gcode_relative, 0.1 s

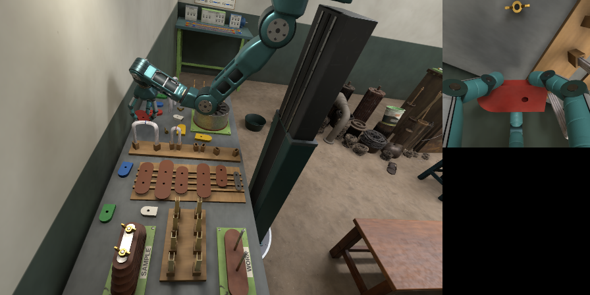R 514 -131 124, 5 4 -100, 4 100 5, 50, tips 0 -27 153, 23 14 154, -40 23 153. Base. Camera 312 735 699, -15 -76 -64, -99 6 16

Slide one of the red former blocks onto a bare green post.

G91 G1 X1.0 Y7.8 Z24.9 A0.1 B-1.0 C4.1 S35.2
